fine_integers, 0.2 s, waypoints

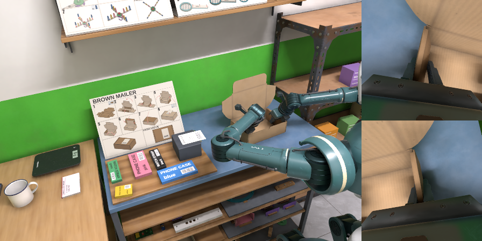R 605 26 801, 54 8 -84, 16 -99 1, 9. L 562 237 808, 52 9 -85, 17 -99 0, 30. Base. Camera -456 748 1630, 82 -17 -54, -26 -96 -8
60455,2600,80052,-29690,-2519,-8779,892,56247,23667,80800,-29657,-2478,-8453,2989,0,0,0

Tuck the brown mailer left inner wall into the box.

60421,2751,79041,-29515,-2707,-9069,0,56263,23808,80601,-29657,-2478,-8453,33,-9,-3,-1
